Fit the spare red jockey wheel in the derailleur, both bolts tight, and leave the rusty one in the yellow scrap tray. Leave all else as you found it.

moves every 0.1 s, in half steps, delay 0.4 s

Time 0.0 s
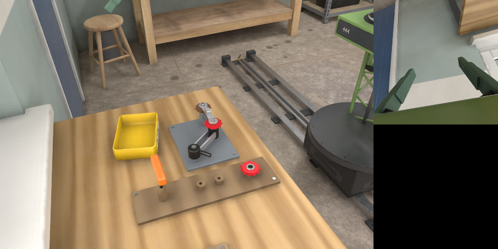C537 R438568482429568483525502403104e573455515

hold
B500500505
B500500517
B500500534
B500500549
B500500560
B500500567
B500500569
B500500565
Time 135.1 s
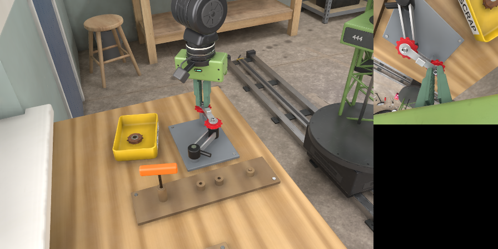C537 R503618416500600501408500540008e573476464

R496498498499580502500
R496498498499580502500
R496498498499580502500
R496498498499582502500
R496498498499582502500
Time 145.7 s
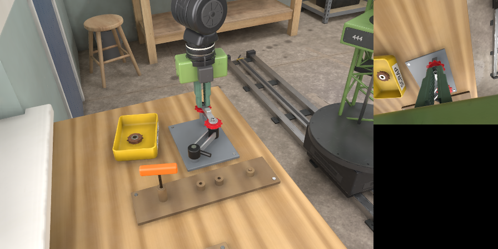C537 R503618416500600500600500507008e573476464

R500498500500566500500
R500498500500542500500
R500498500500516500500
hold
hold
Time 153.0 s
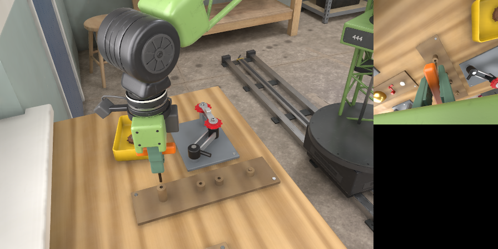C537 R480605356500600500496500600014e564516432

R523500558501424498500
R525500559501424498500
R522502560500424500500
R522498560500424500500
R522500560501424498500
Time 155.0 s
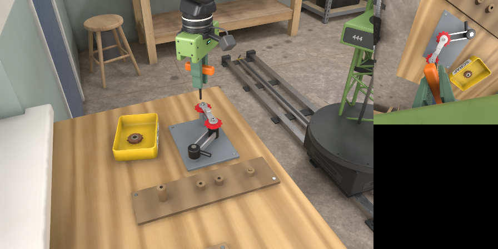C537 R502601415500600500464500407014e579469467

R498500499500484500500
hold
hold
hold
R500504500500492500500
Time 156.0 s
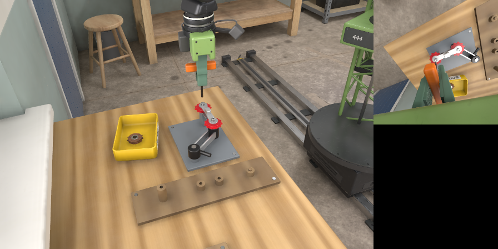C537 R502602416500600501517501401014e578469467

R499508502
R500510500
R500508500
R500508500
hold
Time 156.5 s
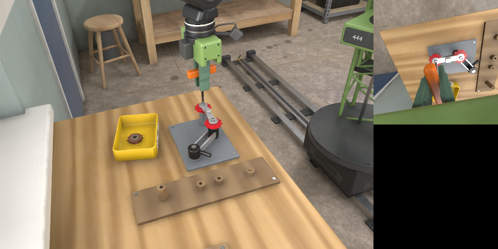C537 R502605416500600501539501408014e577470467

hold
R500502500500524500500
R500502500500552500500
R500502500500570500500
R500502500500578500500
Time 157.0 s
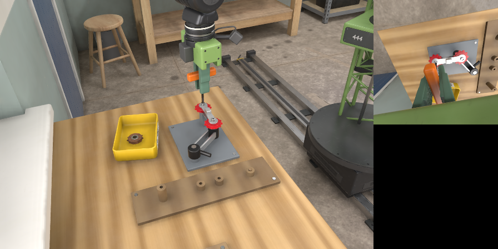C537 R503607416500600500539500408014e577471466

R500502500500582500500
R500502500500582500500
R501502498500582500500
R501502498500582500500
R500502500500582500500
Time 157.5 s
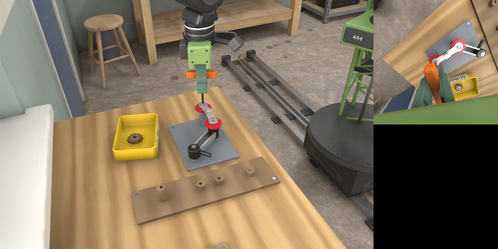C537 R503607416500600500478500402014e577471466

R500502500500582500500
R500502500500582500500
R500502500500582500500
R500502500500582500500
R500502500500582500500
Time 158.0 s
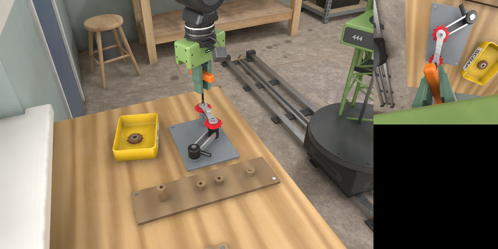C537 R503607416500600500416500445014e577471466

R500502500500580500500
R500502500500580500500
R500502500500582500500
R500502500500582500500
R498502499500580500500
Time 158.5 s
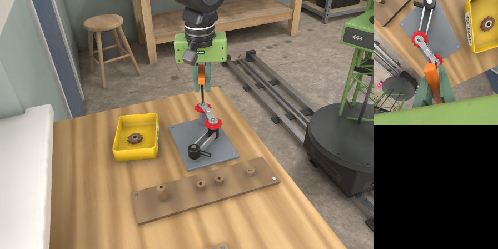C537 R503607416500600500402500519014e577471466

R498502499500580500500
R500502500500582500500
R500502500500582500500
R500502500500582500500
R500502500500582500500
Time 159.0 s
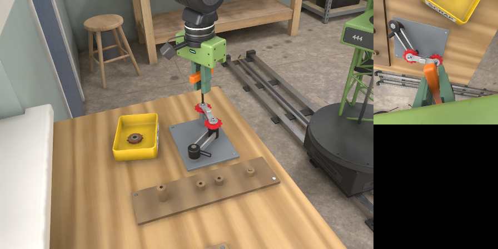C537 R502607416500600500436500577014e577471466

R500502500500580500500
R500502500500580500500
R500502500500580500500
R500502500500574500500
R500502500500562500500
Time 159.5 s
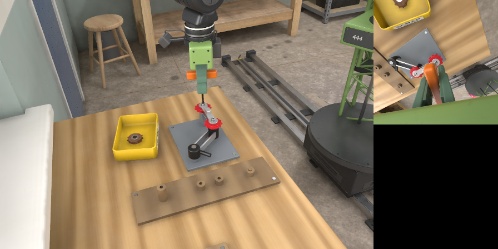C537 R502607416500600500515500599014e577471466

R500502500500536500500
R500502500500514500500
hold
hold
R500502500500514500500
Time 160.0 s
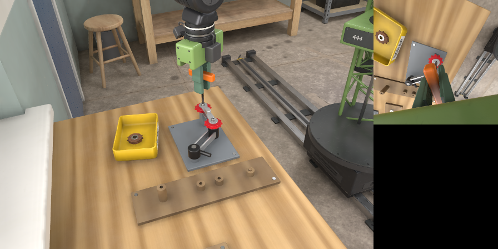C537 R502607416500600500567500574014e577471466

R500502500500532500500
R500502500500546500500
R500502500500556500500
R500502500500562500500
R498502499500564500500
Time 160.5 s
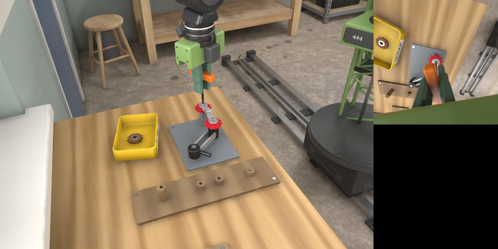C537 R502607416500600500576500565014e577471466

R498502499500564500500
R500502500500562500500
R500502500500554500500
R500502500500544500500
R498502499500526500500
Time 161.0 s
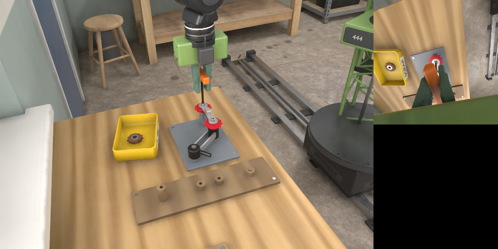C537 R502607416500600500597500523014e577471466

hold
hold
R500502500500494500500
R500502500500480500500
R498502499500464500500
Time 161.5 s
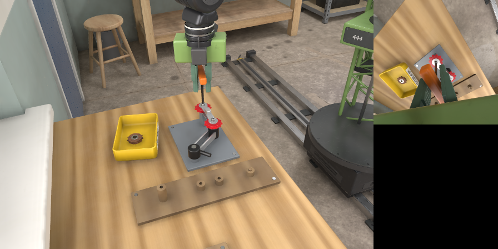C537 R502607416500600500599500489018e577471466

R498500499500456500500
R500490500500470500500
R500478500500486500500
R502472496500486500500
R502478492500474500500
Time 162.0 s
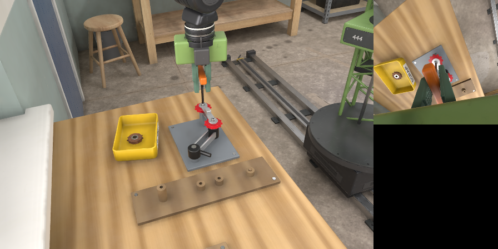C537 R502607416500600500599500513014e577471466

R502486492500450500500
R502494492500430500500
R503498490500420500500
R504500489500418500500
R503500490500418500500
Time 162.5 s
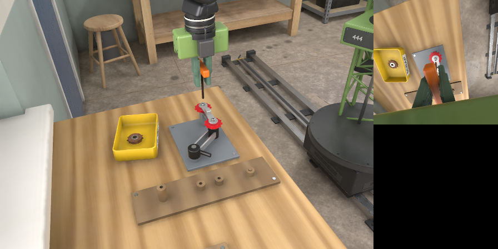C537 R503602415500600500595500533014e579469467

R503500490500418500500
R503500490500418500500
R504500489500418500500
R504500489500418500500
R504500489500418500500
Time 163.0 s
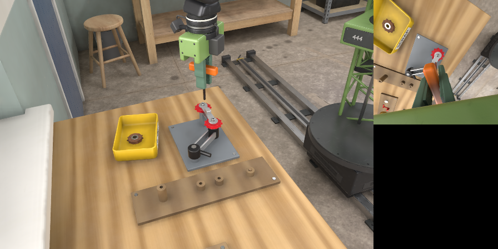C537 R504601412500600500540500592014e580469465

R504500489500418500500
R504500489500418500500
R504500489500418500500
R504500489500418500500
R503500490500420500500
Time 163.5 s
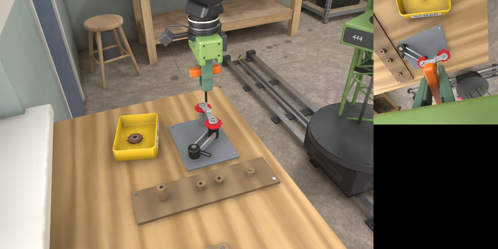C537 R505601409500600500472500596014e580469464

R503500490500420500500
R504500489500418500500
R504500489500418500500
R503500490500418500500
R503500490500418500500
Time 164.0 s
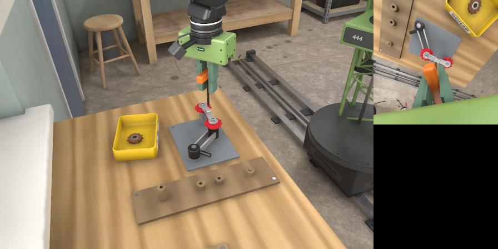C537 R506601406500600500413500549014e581470462

R504500489500418500500
R504500489500418500500
R504500489500418500500
R504500489500418500500
R504500489500418500500
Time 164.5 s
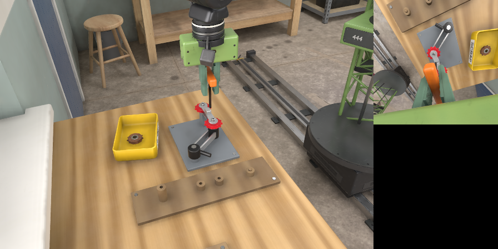C537 R507601403500600500406500467014e581471460

R503500490500418500500
R502498492500418500500
R501500494500418500500
R499500497500420500500
R500498500500426500500
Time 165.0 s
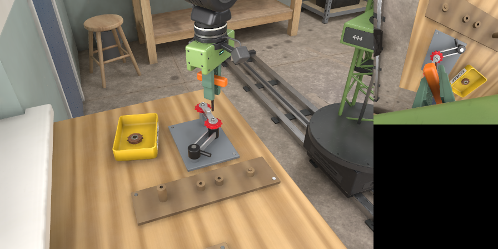C537 R508601400500600500449500414014e582471459

R500498500500444500500
R500500500500464500500
R500500500500482500500
R500500500
hold
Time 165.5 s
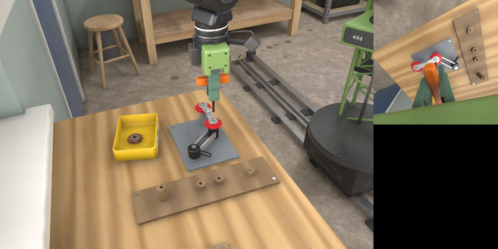C537 R508601399500600500522500403014e582472458

hold
R499508502500498500500
R497516501
R498520499500498500500
R498516499
R500512500500498500500
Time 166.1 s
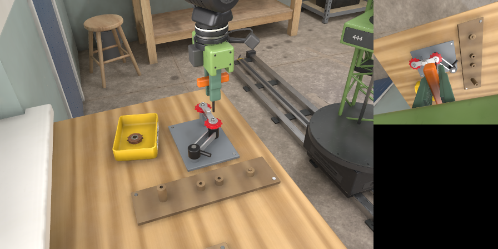C537 R508601399500600500530500405014e582472458

R500510500
R500508500
R500508500
R500506500
hold
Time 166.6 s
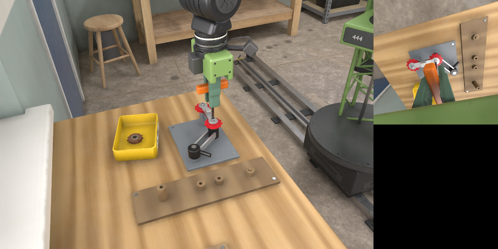C537 R508606399500600500532500405014e580474457

hold
R500502500500526500500
R500502500500552500500
R500502500500570500500
R500502500500578500500
R500502500499582502500
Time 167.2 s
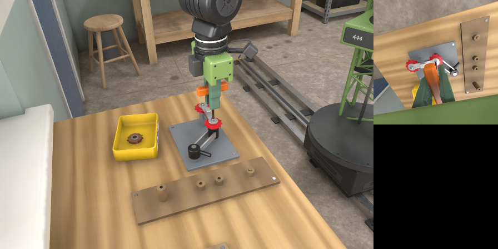C537 R508607399500600500532500405014e580474457

R500502500499582502500
R500502500500582500500
R500502500500582500500
R500502500500582500500
R500502500500582500500
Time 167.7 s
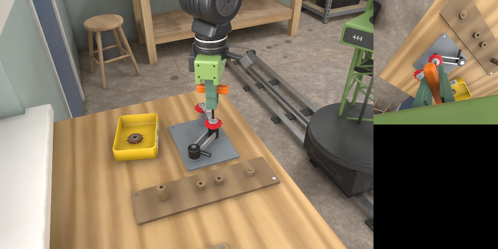C537 R508607399499600500462500407014e580474457

R500502500498582499500
R500502500500582500500
R500502500500582500500
R500502500500580500500
R500502500500580500500
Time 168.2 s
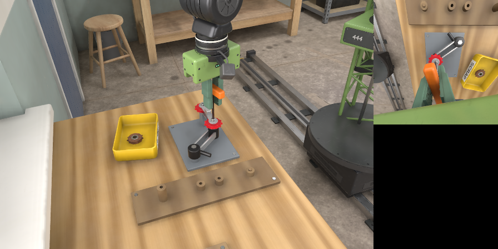C537 R508607399500600500412500453014e580474457

R500502500500582500500
R500502500500582500500
R500502500500582500500
R501502498500582500500
R501502498500582500500
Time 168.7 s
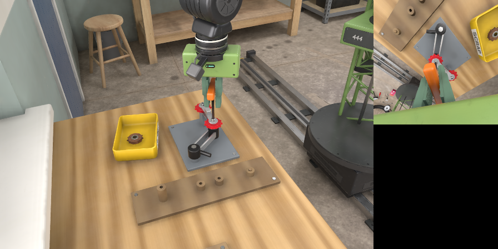C537 R508607399500600500406500535014e580474457

R498502499500582500500
R498502499500582500500
R498502499499582502500
R498502499499582502500
R498502499500578500500
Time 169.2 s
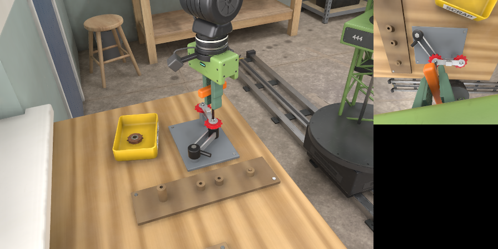C537 R508607399500600500457500590014e580474457

R498502499500568500500
R500502500499550502500
R500502500499524502500
hold
hold
